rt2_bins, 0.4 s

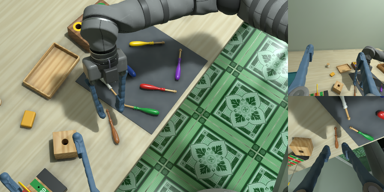R 520 -66 75, -26 36 -90, -68 -73 -9, 34. L 524 197 394, 83 -56 -7, -56 -83 1, 124. Camera 310 373 1216, 12 -40 -91, -91 -40 6

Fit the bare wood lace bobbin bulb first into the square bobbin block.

0 127 130 114 126 144 116 186 128 128 128 128 128 128 0
